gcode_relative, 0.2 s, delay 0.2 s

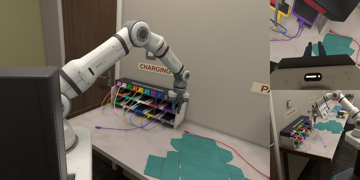R 274 -609 142, 0 0 -100, -27 -96 0, 21. Base. Camera -480 -135 537, 91 -26 -31, -25 -97 7

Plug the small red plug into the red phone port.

G91 G1 X-7.1 Y-25.0 Z-18.9 A0.1 B-0.2 C17.2 S20.6
